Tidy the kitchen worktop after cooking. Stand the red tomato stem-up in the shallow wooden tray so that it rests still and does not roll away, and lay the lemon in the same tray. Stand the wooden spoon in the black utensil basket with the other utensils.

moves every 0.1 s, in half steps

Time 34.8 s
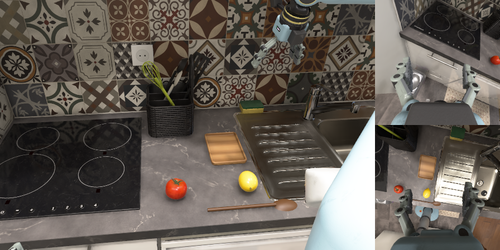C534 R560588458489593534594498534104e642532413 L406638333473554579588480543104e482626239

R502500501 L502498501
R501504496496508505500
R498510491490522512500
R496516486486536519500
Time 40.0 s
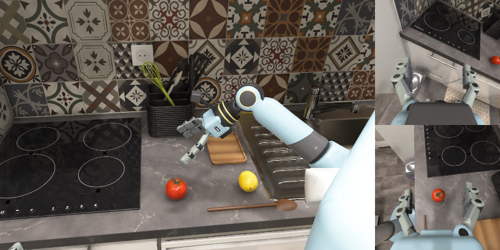C534 R496635419427568497496500600104e601626383 L406638333473555579588479543104e482626239

R502500501
R502508501e498510499 L502508501e500510500
R502524501e498526499 L502524501e500526500
R502542499e501542498 L502542501e500542500
R502554499e501548496 L502552499e502548499
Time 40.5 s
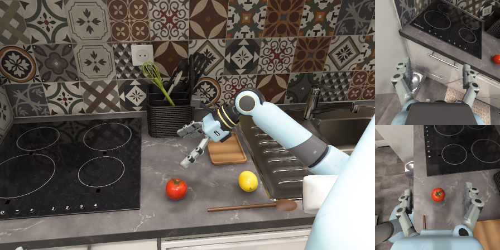C534 R496639419427568497496500600104e601630383 L406643333473555579588480543104e482630239

R502556501e501548496 L502554499e504548499
R502552501500502500500e501546496 L504550499e502546501
R502544499e500544500 L504544501e500544500
R502542499e500544500 L502542501e500544500
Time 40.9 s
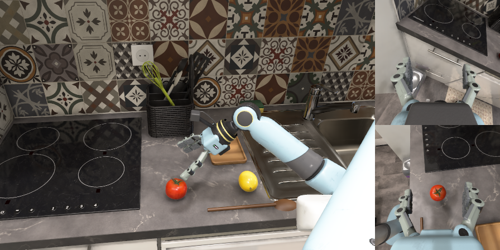C534 R496650419427568498497500600104e601640382 L406653333474555579588479543104e482639239

R502540499e499544502 L502540501e498544499
R502542501e499544502 L502540499e498544499
R502538501e501542504 L502536499e496544499
R502526501e500536508 L502524499e494538498
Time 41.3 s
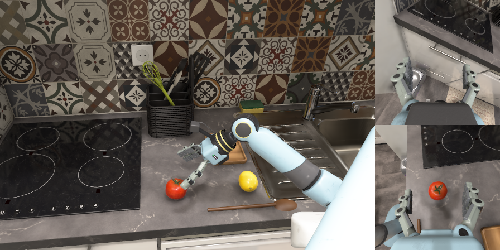C534 R496659419427568498497500600104e601649382 L406662333473555579588480543104e482648239

L502508501
hold
hold
R504500499
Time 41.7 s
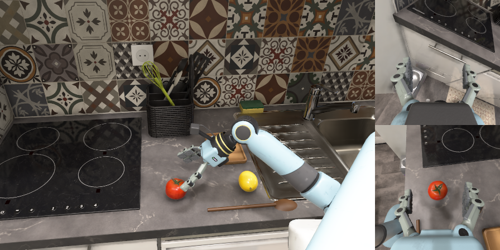C534 R496660419427568498497500600104e601651383 L406662333473555579588480543104e481651239

hold
R502500501500500500480
R498514499
R492530500
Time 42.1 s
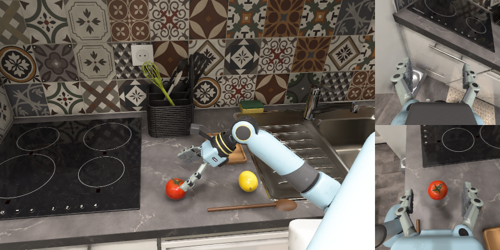C534 R496660419427568498497500600096e601651383 L406663333473555579588480543104e481651239

R486546498
R484550497
R486548498
R490542499
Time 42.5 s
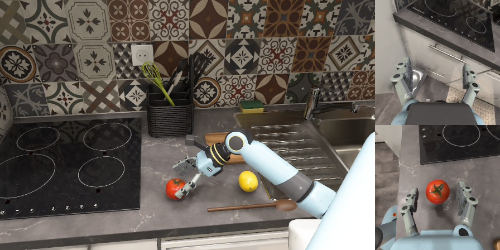C534 R492670419427568497496500600084e597654378 L406663333473555579588479543104e481651239

R492534498
R494526500
R496516499
R500506500
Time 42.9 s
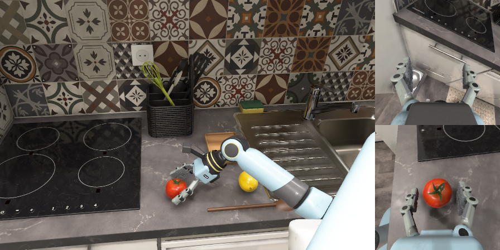C534 R490676418427568497496500600084e595655375 L406663333473555579588479543104e481651239

hold
hold
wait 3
R504498501
hold
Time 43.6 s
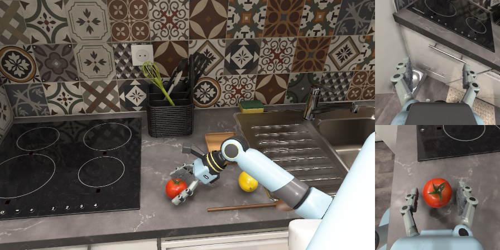C534 R490676418427568498497500600084e595655375 L406663333473555579588479543104e481651239

hold
hold
R502500499500498500472
hold
hold
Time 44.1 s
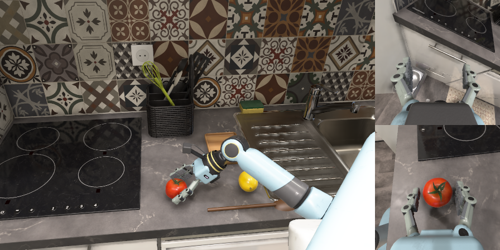C534 R491676418427568497496500600072e595655375 L406663333473555579588479543104e481651239

hold
hold
hold
R502498501
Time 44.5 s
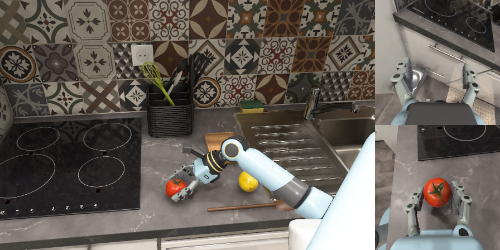C534 R491676418427568497496500600059e595655375 L406663333473555579588479543104e481651239

hold
R502498501500500500496
hold
hold
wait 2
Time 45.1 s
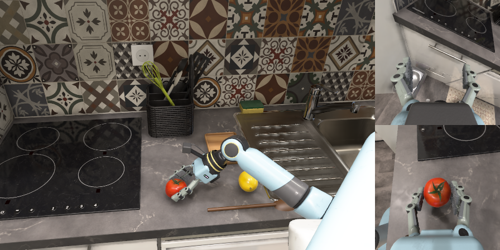C534 R491676419427569497496500600058e595655376 L406663333473555579588479543104e481651239

R518474516
R535452536
R555444559
R568454573499496502500
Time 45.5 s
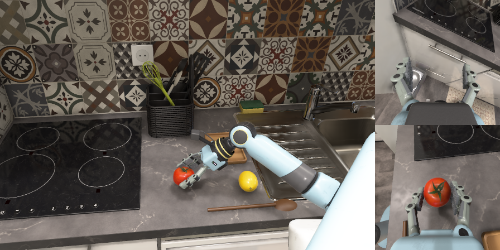C534 R498668427427569497496500600058e602651384 L406663333474554580588479543104e481651239

R577472584
R582488589499496502500
R584498590500496500500
R582498589502496501500
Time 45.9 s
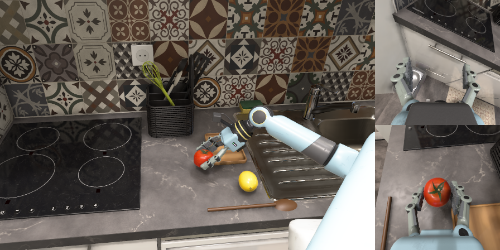C534 R514665444427568494492500600058e617637398 L406663333473554580588479543104e481651239

R577498584502496501500
R572502578500496500500
R563508569
R555514560500498500500
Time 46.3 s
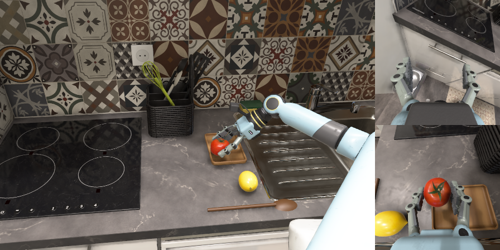C534 R528667459427568492489501599058e623628405 L406663333473555580588479543104e481651239

R544518547502498501500
R537518538
R521512521
R510504507501500498500
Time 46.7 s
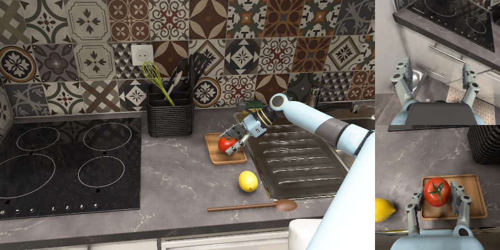C534 R533670466427567491488500599058e623626407 L406663333473555579588480543104e481651239

R502500499
hold
hold
hold
R499510498500498500500
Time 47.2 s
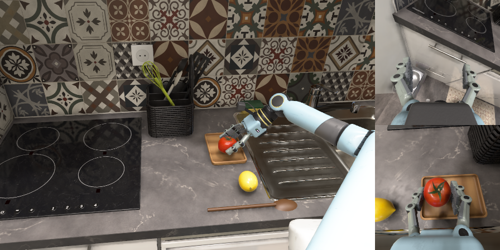C534 R533670465427568491488500599058e623626407 L406663333473555579588480543104e481651239

R496520493
R495522494
R499516496
R501508498
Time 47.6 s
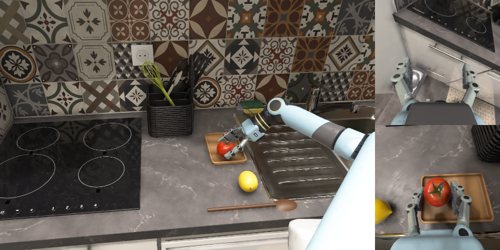C534 R532674464427568491487500599058e621628406 L406663333473555579588479543104e481651239

R502504499
hold
hold
hold
R502498501500498500519
